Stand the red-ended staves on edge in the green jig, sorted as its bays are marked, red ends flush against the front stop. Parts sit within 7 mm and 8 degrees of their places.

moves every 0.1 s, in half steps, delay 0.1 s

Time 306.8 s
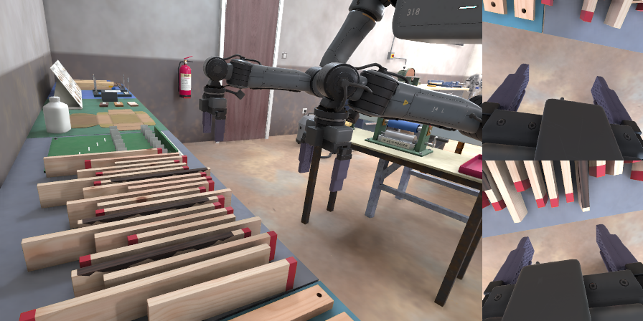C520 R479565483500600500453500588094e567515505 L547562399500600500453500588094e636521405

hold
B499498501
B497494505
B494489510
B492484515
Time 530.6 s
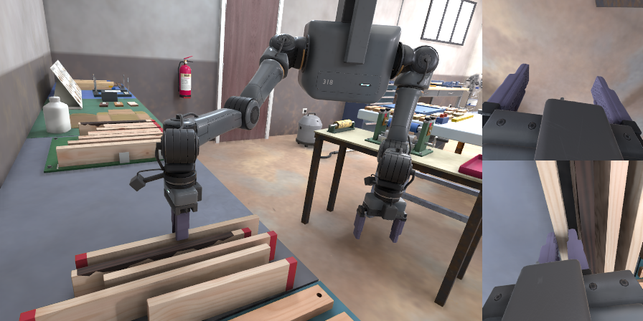C520 R469598391500600499547500412017e501540472 L604616424500600500400500507094e646575503

R451416523500506500500
R445420533500510500500
R438438541502518501500
R435456544502528501500
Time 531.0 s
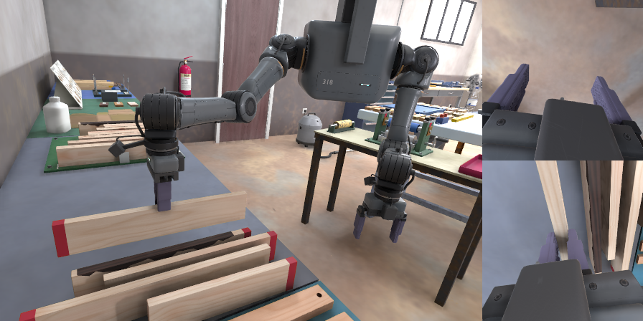C520 R458581395500600499543499410017e498536470 L604615424500600500400500507094e646575503

R436476547500534500500
R435492549500534500500
R435498551500536500500
R433498548500536500500
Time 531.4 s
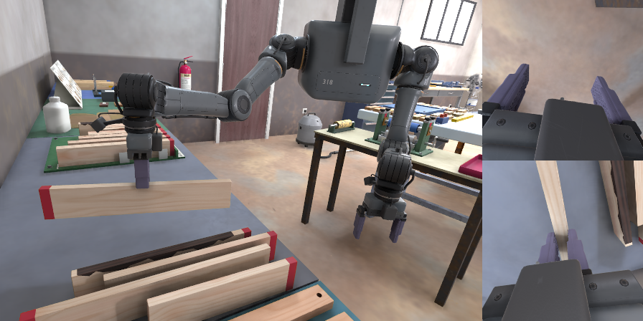C520 R444575406500600500521500402017e494536474 L604615424500600500400500507094e646575503

R435500549500536500500
R437500549500536500500
R441498551500536500500
R443498551500536500500
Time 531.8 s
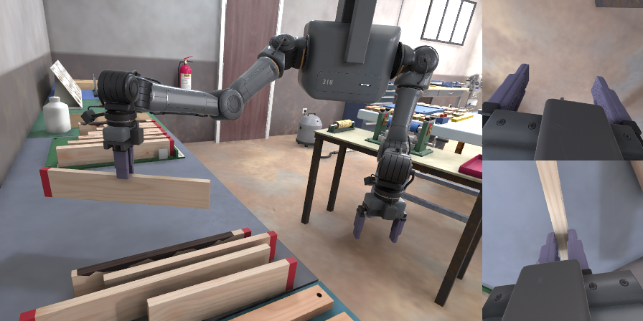C520 R429575416500600499493499400017e487537479 L604615424500600500400500507094e646575503

R444500554502536501500
R446500555502536501500
R446500555500536500500
R446498555499534502500
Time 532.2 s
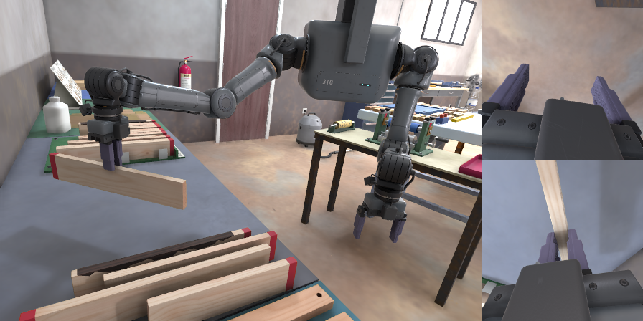C520 R417575428500600500465500406017e481537485 L604615424500600500400500507094e646575503

R448498555500534500500
R450498556500536500500
R453498557500536500500
R456500561500536500500
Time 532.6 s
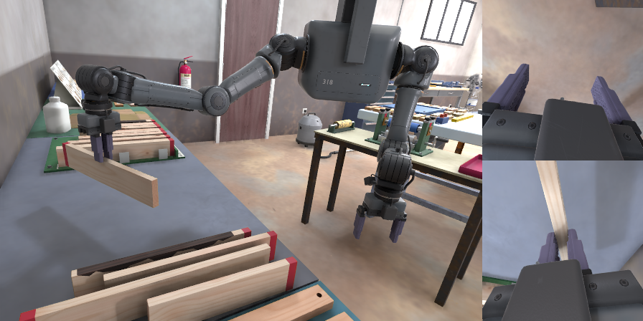C520 R405575441500600499441500419017e476536491 L604615424500600500400500507094e646575503

R460500562500536500500
R462498563502536501500
R462498563502536501500
R460498562500536500500
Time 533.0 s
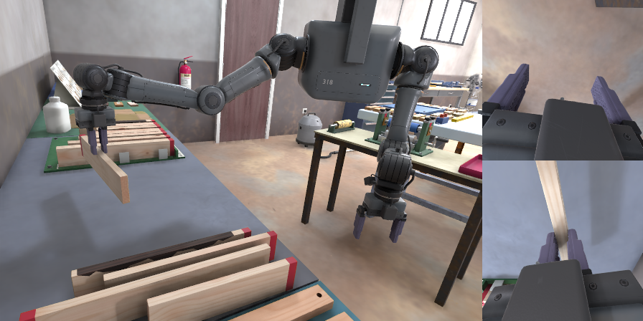C520 R396575454500600500421500439017e472537498 L604615424500600500400500507094e646575503

R462500563500536500500
R464500563500536500500
R468498565500534500500
R471498568501534503500
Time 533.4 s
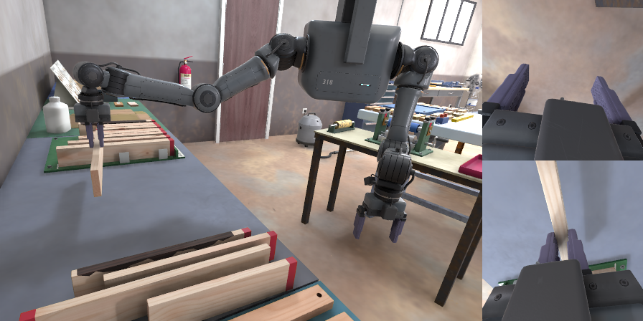C520 R388575468501600499407500463017e468536504 L604615424500600500400500507094e646575503

R475498569502536501500
R478500573500536500500
R476498572500536500500
R476500570500536500500
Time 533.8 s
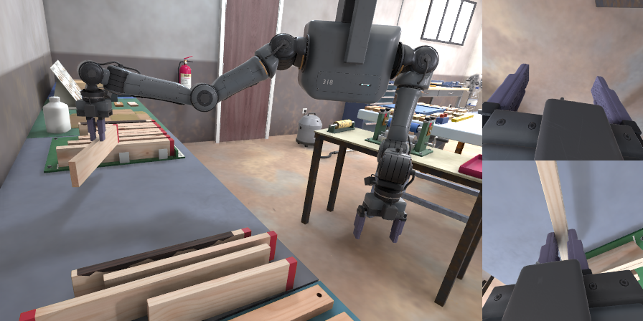C520 R382575484500600499401500490017e466537511 L604615424500600500400500507094e646575503

R478498571500536500500
R480498572500536500500
R482500572502536501500
R483500575502536501500
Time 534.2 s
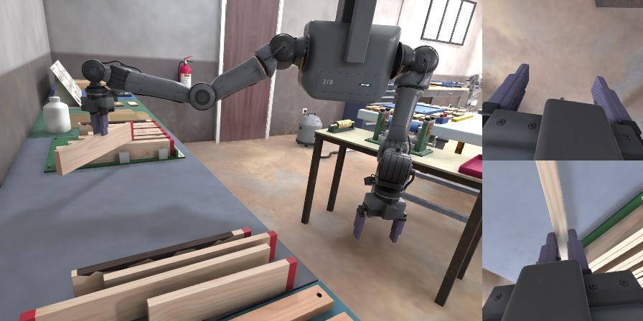C520 R377575500500600499402500518017e464537519 L604615424500600500400500507094e646575503

R485498575500536500500
R487498576500534500500
R487498576500534500500
R485498575500536500500
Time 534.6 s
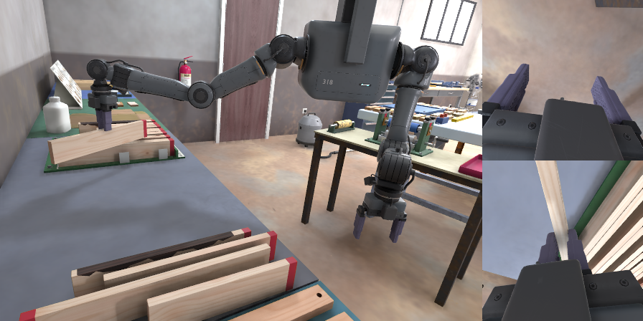C520 R374575517500600499410500544017e463536526 L604615424500600500400500507094e646575503

R485500575502536501500
R485500575502536501500
R485502575501536498500
R486502574500536500500
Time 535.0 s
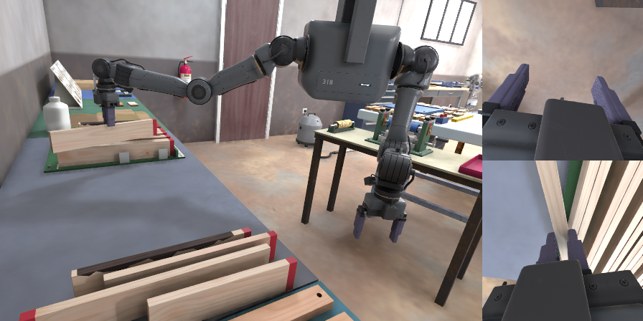C520 R371575533500600500426500567017e461534534 L604615424500600500400500507094e646575503

R488504568500534500500
R493510559500532500500
R501508545502526501500
R507504532502516501500
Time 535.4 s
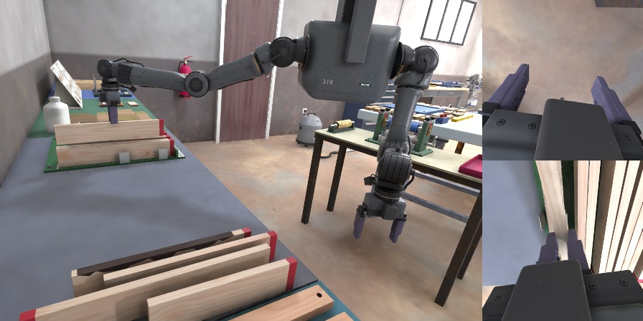C520 R369577548500600499446501584017e458528540 L604615424500600500400500507094e646575503

R506502517500508500500
hold
hold
hold
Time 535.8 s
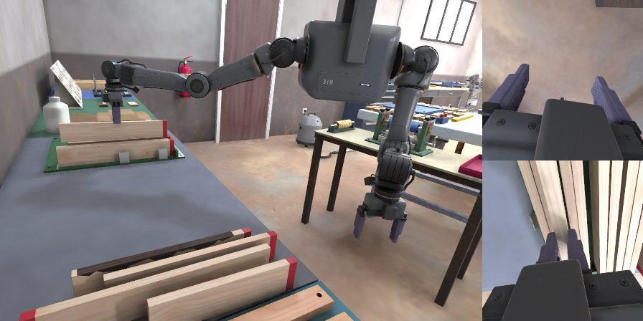C520 R370577553500600499454500589017e459529542 L604615424500600500400500507094e646575503

R502512501
R504528501
R507536505499498502500
R510536508
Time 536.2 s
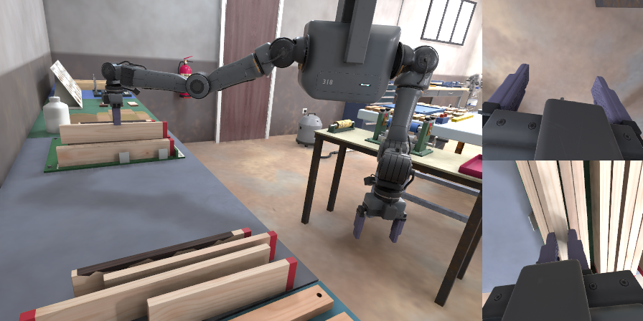C520 R370580553500600499453500588017e460530542 L604615424500600500400500507094e646575503

R514550509499500502500
R514562509
R514554507
R511536506
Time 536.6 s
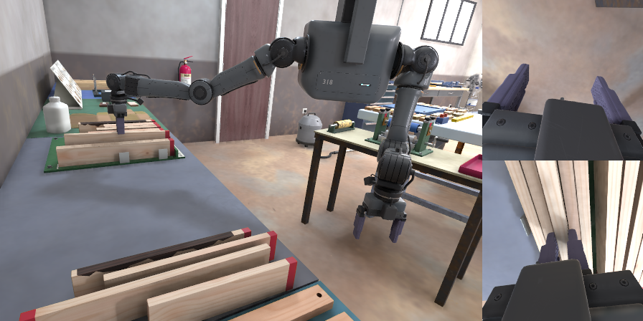C520 R373591555498600499453500588017e463537542 L604615424500600500400500507094e646575503

R507522505499500502500
R504512501
R502504501
hold
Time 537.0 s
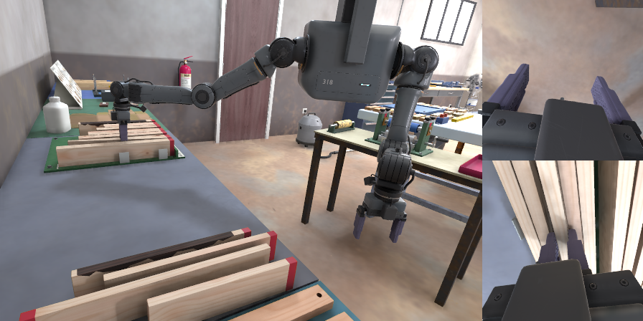C520 R374597556498600499453500588017e465540542 L604615424500600500400500507094e646575503

hold
hold
R502502501500500500510
R502502501500500500503
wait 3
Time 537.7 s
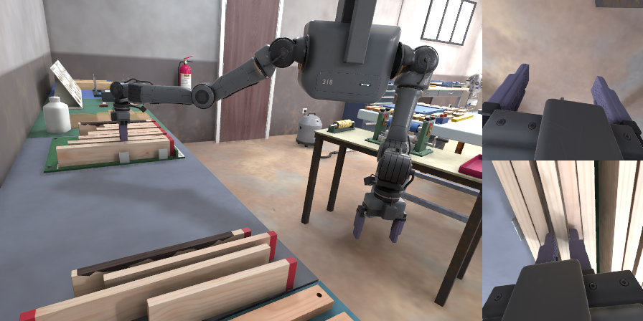C520 R374597556498600499453500588023e465540542 L604615424500600500400500507094e646575503

hold
hold
R506488502500500500504
R516478502499500502500
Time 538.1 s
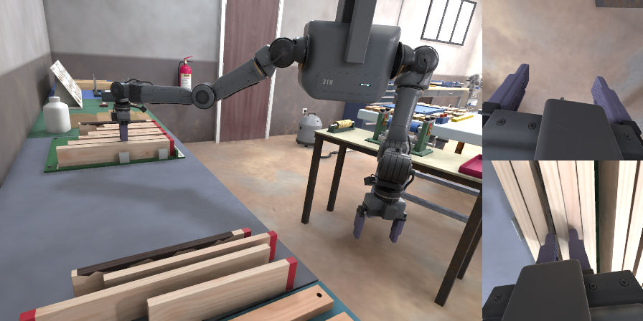C520 R375597556498600499453500588020e465540542 L604615424500600500400500507094e646575503

R528474489495500507500
R538478471493500512500
R550486446491500518500
R558494423487500523500
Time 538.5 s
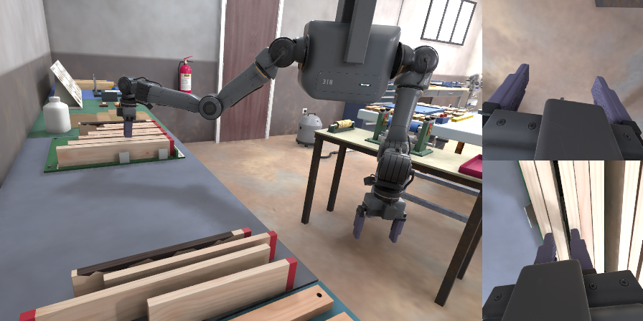C520 R381592552490599495453499588024e473550541 L604615424500600500400500507094e646575503

R564498413485500524500
R565498409484500526500
R563496408486500527500
R562498408487500525500e595538439
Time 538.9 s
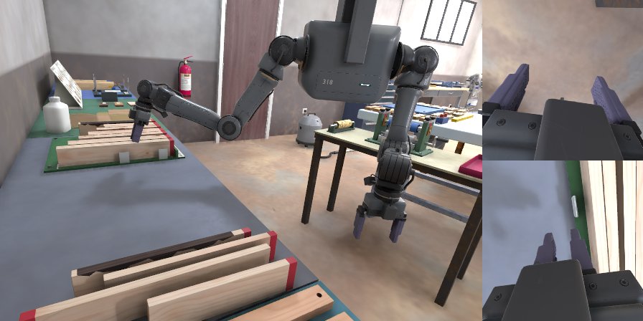C520 R395591533471594485453500588024e493567528 L604615424500600500400500507094e646575503

R562500408489500519500
R562500408491500512500
R559500409495500507500
R557500408
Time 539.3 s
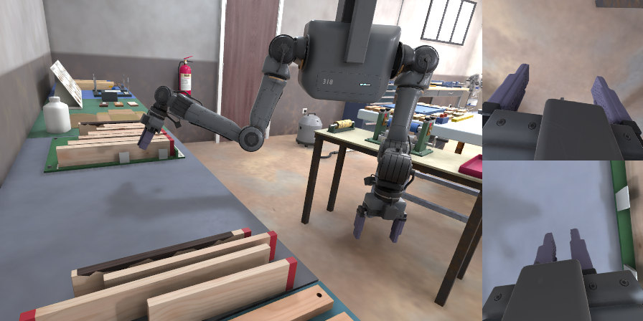C520 R409590513459588478453500589024e513574517 L604615424500600500400500507094e646575503

R555500407
R553500407
R551500406
R552500404
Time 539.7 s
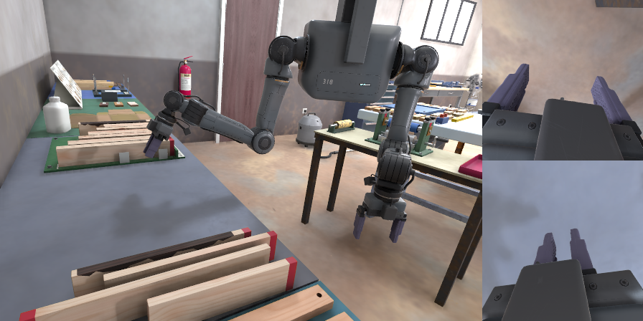C520 R421590492458588478454500589024e523577524 L604615424500600500400500507094e646575503

R550500403
R548500403
R548498403
R547498402
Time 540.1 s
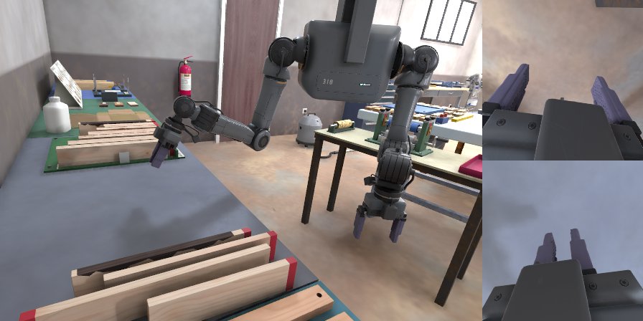C520 R433590471458588478454500589024e519577534 L604615424500600500400500507094e646575503

R545500401
R543500401
R542498398
R542498398
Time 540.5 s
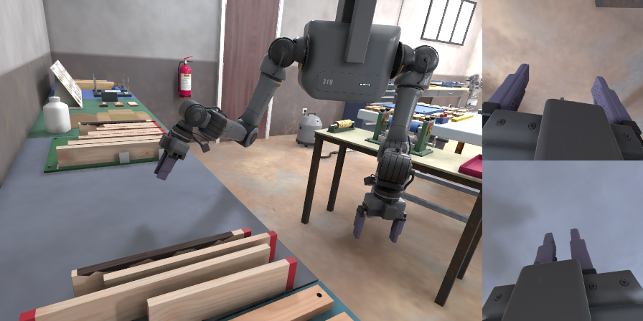C520 R443590449458588478454500589024e507574534 L604615424500600500400500507094e646575503

R540498397
R537498399
R538498397
R538498397
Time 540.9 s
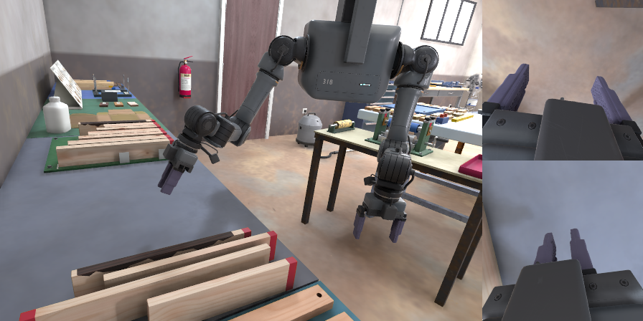C520 R452590426458588479454500589024e499569521 L604615424500600500400500507094e646575503

R538500397
R538500397
R536504396
R533508397
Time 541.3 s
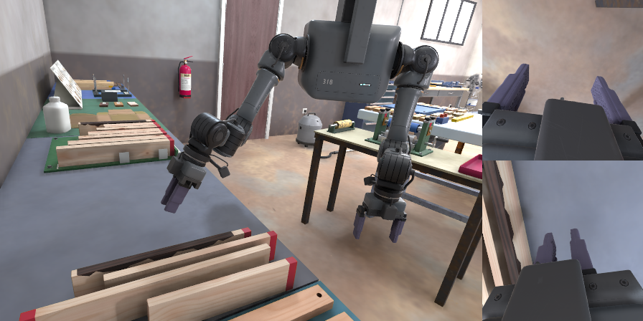C520 R460590403458588478454500589024e499563502 L604615424500600500400500507094e646575503

R532516401
R526522412
R515520435
R504514459
